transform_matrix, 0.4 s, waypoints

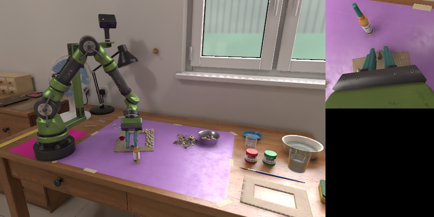R 327 117 35, 26 -57 -78, -91 -41 0, 24. Camera 755 -638 502, -33 89 -32, 94 35 0
matrix: 0.317 -0.913 0.256 0.327 -0.715 -0.408 -0.568 0.117 0.623 -0.003 -0.782 0.035; gripper: 0.024

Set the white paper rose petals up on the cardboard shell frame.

matrix: 0.264 -0.913 0.312 0.324 -0.595 -0.409 -0.692 0.141 0.759 -0.003 -0.651 0.029
